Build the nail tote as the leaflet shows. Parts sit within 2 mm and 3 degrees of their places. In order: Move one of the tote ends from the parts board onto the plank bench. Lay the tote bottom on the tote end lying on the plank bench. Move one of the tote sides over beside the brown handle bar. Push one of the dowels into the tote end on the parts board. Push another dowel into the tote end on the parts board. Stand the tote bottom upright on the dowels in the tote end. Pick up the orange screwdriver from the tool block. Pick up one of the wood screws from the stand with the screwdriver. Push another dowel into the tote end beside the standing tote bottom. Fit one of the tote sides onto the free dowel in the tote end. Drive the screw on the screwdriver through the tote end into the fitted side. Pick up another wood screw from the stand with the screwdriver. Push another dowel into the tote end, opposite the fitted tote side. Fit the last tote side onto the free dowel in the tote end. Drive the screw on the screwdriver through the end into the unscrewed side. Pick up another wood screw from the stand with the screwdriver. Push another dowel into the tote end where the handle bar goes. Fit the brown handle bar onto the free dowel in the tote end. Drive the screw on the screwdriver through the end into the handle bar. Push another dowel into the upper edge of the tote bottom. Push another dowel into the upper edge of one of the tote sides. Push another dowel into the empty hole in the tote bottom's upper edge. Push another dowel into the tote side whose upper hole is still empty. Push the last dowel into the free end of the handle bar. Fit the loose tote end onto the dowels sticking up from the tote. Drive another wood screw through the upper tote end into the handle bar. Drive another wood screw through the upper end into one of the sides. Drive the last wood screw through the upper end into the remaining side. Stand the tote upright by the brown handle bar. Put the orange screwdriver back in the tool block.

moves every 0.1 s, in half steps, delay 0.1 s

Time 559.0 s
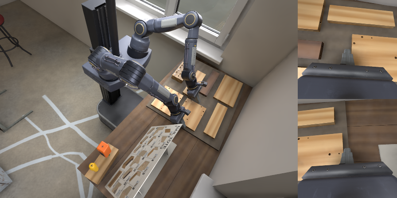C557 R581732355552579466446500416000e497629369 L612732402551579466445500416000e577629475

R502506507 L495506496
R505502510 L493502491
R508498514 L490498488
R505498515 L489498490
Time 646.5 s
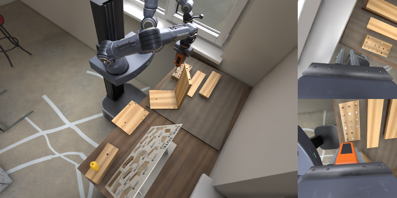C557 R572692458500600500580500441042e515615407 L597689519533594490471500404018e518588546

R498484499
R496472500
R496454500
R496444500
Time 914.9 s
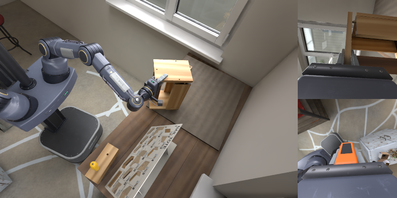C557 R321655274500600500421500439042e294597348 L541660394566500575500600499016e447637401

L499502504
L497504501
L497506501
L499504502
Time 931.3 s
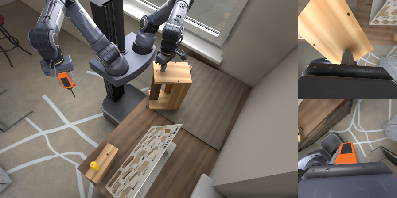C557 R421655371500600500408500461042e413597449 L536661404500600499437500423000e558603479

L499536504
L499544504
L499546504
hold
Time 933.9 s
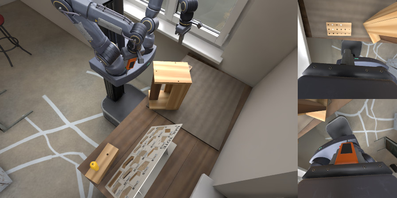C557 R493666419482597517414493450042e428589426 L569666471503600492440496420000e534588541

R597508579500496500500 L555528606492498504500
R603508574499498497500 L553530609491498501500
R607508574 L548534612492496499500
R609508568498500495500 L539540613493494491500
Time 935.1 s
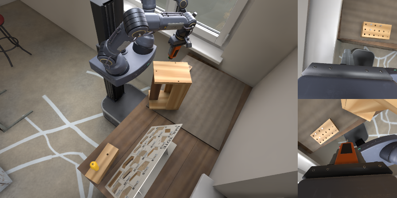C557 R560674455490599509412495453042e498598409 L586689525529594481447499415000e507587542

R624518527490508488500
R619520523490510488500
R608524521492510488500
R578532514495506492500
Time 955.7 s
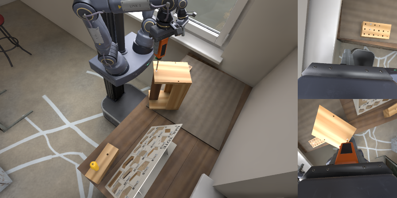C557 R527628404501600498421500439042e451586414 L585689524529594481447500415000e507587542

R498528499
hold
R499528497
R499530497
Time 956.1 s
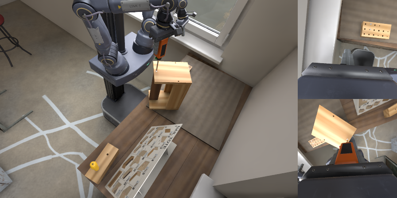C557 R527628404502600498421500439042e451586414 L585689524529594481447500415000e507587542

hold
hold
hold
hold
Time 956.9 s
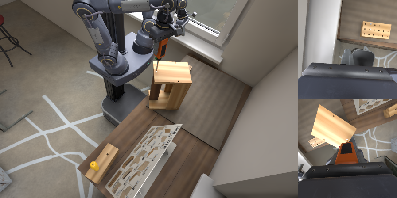C557 R527628404501600498421500439042e451586414 L585689524529594481447500415000e507587542

R499528497
R499524497
R499514497
R499506497
R499500497
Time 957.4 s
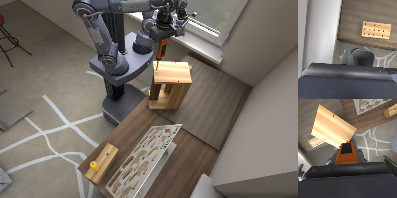C557 R528628404501600499421500439042e451586414 L586689524529594481447500415000e507587542

R496490500500504500500
R492474505498502495500
R499458521497498490500
R519458541499496485500
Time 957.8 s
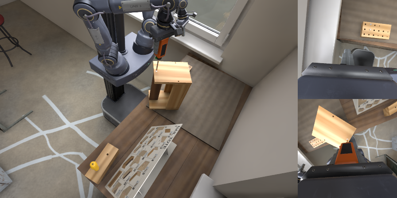C557 R527626404502600499420501440042e451587414 L586689524529594482447500415000e506588542

R543466563502494484500
R566480580506490485500
R576498588508488490500
R581516592508488495500
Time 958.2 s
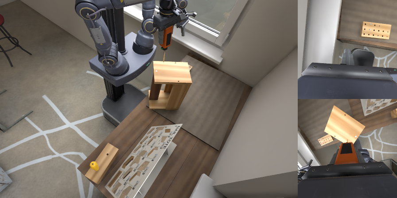C557 R533620413511599499422508438042e454586415 L586689524529594482447500415000e506587542

R577532586506490500500
R573546578503492503500
R571560573502492507500
R568568570500492511500
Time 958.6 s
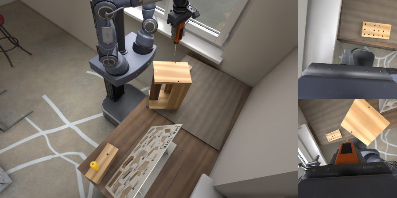C557 R551626433512599505428512432042e469586418 L586689524529594482447500415000e506587542

R564572564500492511500
R562576563498492510500
R560574563499492508500
R562576563498494506500
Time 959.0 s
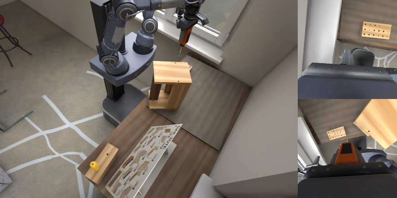C557 R566641447504600505431507428042e488589424 L586689524529594482447500415000e507587542

R564578564499494504500
R563578566497492501500
R560576563497492501500
R558576562498494499500
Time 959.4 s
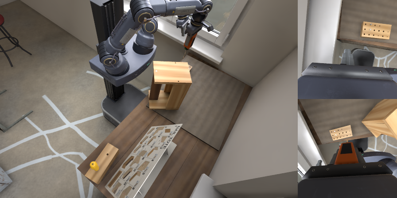C557 R579657461499600504434503425042e505597433 L586689524529594482447500415000e507587542

R557578559498496499500
R552578556498496499500
R542578548498496499500
R525572531
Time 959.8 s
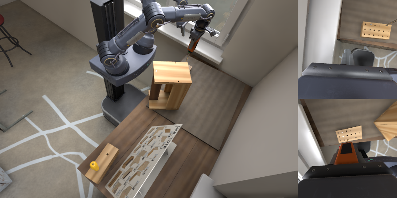C557 R590672472499600502437501422042e519610443 L586689524529594482447500415000e506587542

R512558515
R500540504500500500500
R498524499
hold
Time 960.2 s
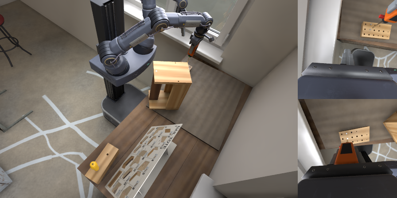C557 R595687478499600502438500421042e525616447 L586690524529594482447500415000e506587542

hold
hold
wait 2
R494496498
hold
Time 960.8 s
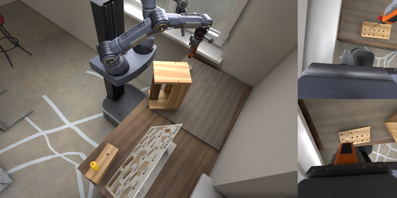C557 R595689478498600502438500421042e525617447 L586690524529594481447499415000e506587542

hold
hold
R495502502499496497500
R493510506497494497500
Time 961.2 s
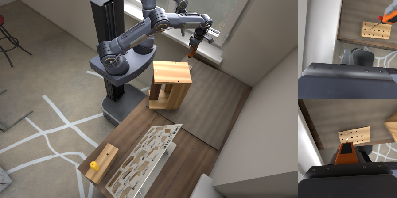C557 R595689478498600502438500421042e525616447 L586690524529594481447499415000e506587542

R493514506497496497500
R495514502
R496510499
R496506499
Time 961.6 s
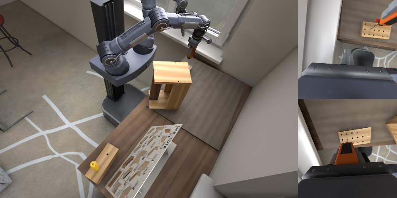C557 R595692479500600500440500420042e524616448 L586690524529594481447499415000e506587542

R496508499
hold
hold
R496502499
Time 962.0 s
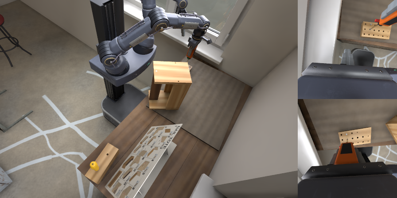C557 R595692479500600500440500420042e524616448 L586690524529594481447499415000e507587542

R496500499
R496496499
hold
hold
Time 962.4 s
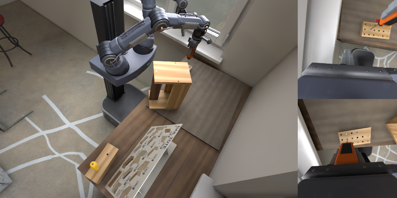C557 R595692479500600500440500420042e524616448 L586690524529594481447499415000e507587542

R497492501
R497490501
R497480501
R498472499
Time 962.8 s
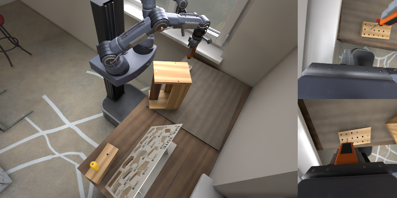C557 R595692479500600500440500420042e524616448 L586690524529594481447499415000e506587542

R498456499
R496446499
R496442500
R496450500
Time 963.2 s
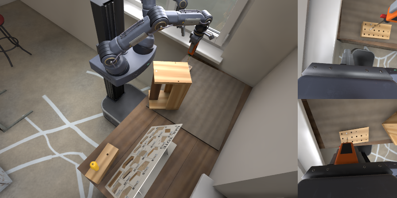C557 R595683479500600500440500420042e523615448 L586690524529594481447499415000e506587542

R496470499
hold
hold
hold
hold
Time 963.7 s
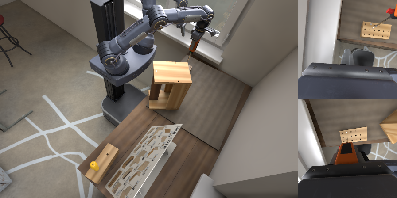C557 R595678479500600500440500420042e522614448 L586690524529594481447499415000e506587542

hold
R497498501
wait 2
R496496499
hold
R495494496499500497500
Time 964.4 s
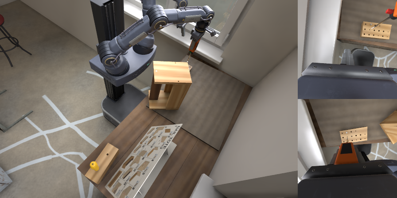C557 R595678479500600500440500420042e522614448 L586690524529594481447499415000e506587542

R490478486494500493500
R484458473486502486500
R473430452474504478500
R462410435466506470500
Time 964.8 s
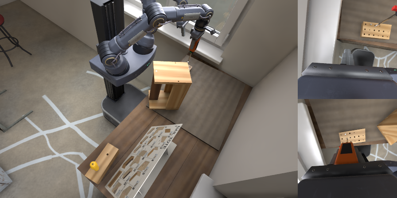C557 R594676477503600497440499420042e519609448 L586690524529594481447499415000e506587542

R456400424462506469500
R451398418464506470500
R446400420469506474500
R442402425475506476500
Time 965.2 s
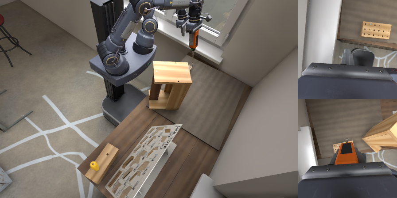C557 R586656461525592471436493424042e499594447 L586690524529594481447499415000e507587542

R436400431480504478500
R431402438486500480500
R428402441494496483500
R427404445499494487500
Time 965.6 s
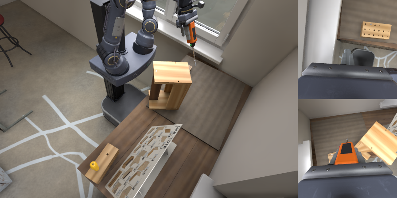C557 R573636447538582458433493426042e479586440 L586690524529594481447499415000e507587542

R427410443508492496500
R425418442517488506500
R429432438528486521500
R439450441537486533500
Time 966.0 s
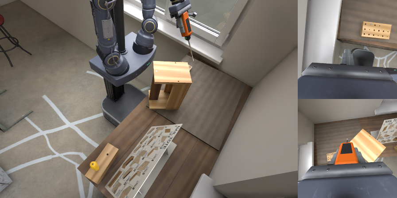C557 R559618435544582464438500422042e461583427 L586690524529594481447499415000e507587542

R457474450539488540500
R474490461536488541500
R495506473527492536500
R513516483517496530500
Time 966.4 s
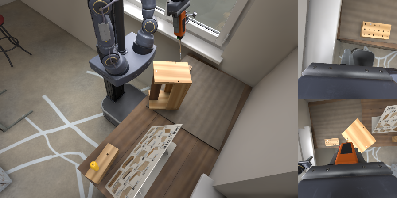C557 R549611425523597491444506417042e463584422 L586689524529594481447500415000e507587542

R517518494508498520500
R514514497502500511500
R504506500500500506500
R500500500
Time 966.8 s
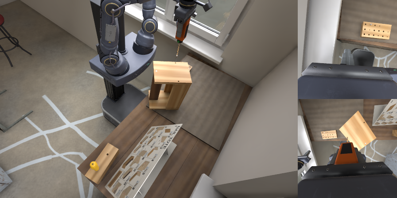C557 R552615422508600499445504416042e475586423 L586690524529594482447500415000e507587542

hold
hold
hold
R500500500
R503502499501500503500
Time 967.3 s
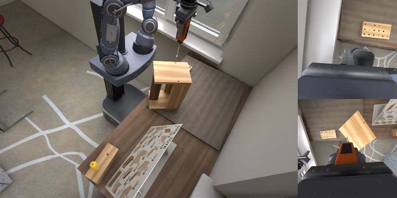C557 R552615422506600499445502417042e476586423 L586690524529594482447500415000e507587542

R504502500500500504500
R506502500500500504500
R504504501500500504500
R503506499500500504500
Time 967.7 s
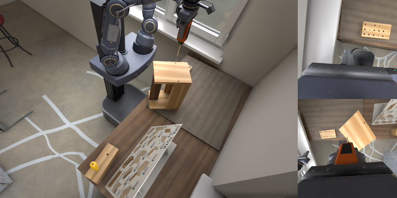C557 R554617422503600499445501417042e479586424 L586690524529594482447500415000e507587542

R503508499501500503500
R503508499501500503500
R500508500
R497508501
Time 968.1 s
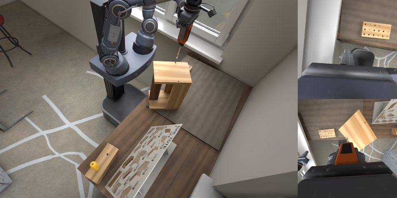C557 R555619422500600500445500417042e481587424 L586690524529594482447500415000e507587542

R496508500
R496508500
R496508499
R498510499
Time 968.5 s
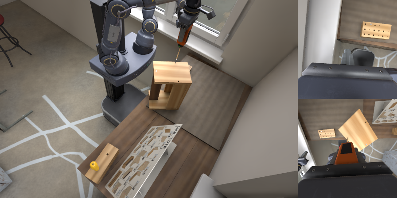C557 R555621422501600500445500417042e480587423 L586690524529594482447500415000e507587542

R497508501
R497506501
R496502500
hold
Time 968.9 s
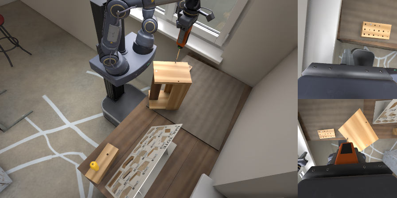C557 R555623422501600500445500417042e480587423 L586689524529594481447500415000e507587542

R498496499
R498496499
hold
hold
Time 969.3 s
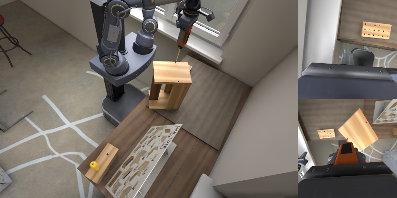C557 R555623422500600500445500417042e480587423 L586690524529594482447499415000e507587542

hold
hold
R496500500
R496506500
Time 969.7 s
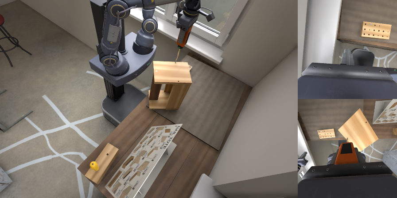C557 R555623422500600500445500417042e480587423 L586690524529594482447500415000e507587542

R496510500
R498516499
R499522497
R498526499
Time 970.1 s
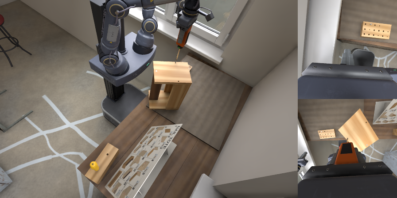C557 R555623422502600500445501416042e479586423 L586689524529594481447500415000e507587542

R498528499
hold
R501530498
hold
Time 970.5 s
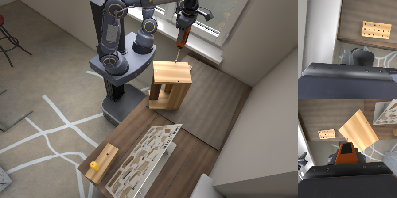C557 R555623422503600499445501416042e478586423 L585690524529594481447500415000e507587542

hold
R500530500
hold
hold
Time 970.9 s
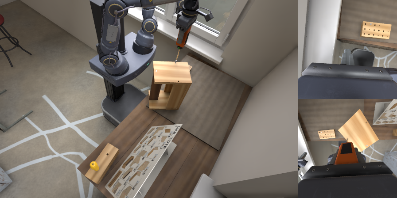C557 R555624422503600499445501416042e478586423 L585690524529594481447500415000e507587542

R501530498
hold
hold
R500530500
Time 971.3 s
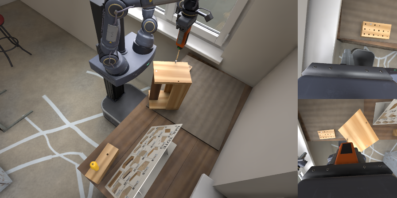C557 R555624422503600499445501416042e478586423 L585689524529594481447500415000e507587542

hold
hold
R501530498
hold
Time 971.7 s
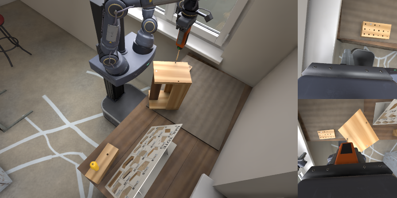C557 R555624422503600499446501416042e478586423 L586689524529594481447500415000e507587542

R500530500
hold
R500530500
hold
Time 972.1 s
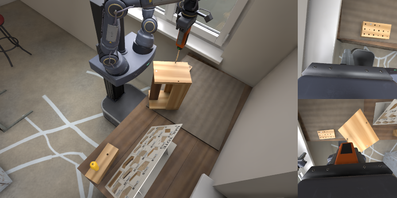C557 R555625422503600499446501416042e478586423 L585689524529594481447500415000e507587542

R501530498
hold
R500530500
R500530500
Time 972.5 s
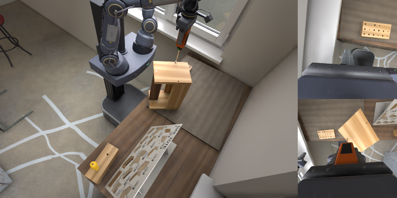C557 R555625422502600499446501416042e478586423 L586689524529594481447500415000e507587542

R500530500
R501530498
R501530498
R501530498
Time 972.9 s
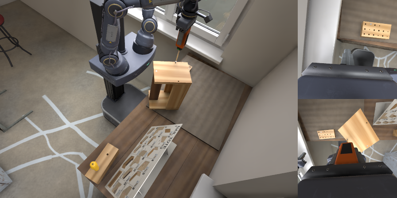C557 R555625422503600499446501416042e478586423 L585689524529594481447500415000e507587542

R500530500
R500530500
R500530500
R501530498
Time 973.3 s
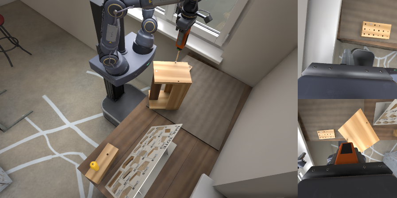C557 R555626422503600499446501416042e478586423 L585689524529594481447500415000e507587542

R501530498
R501530498
R500532500
hold
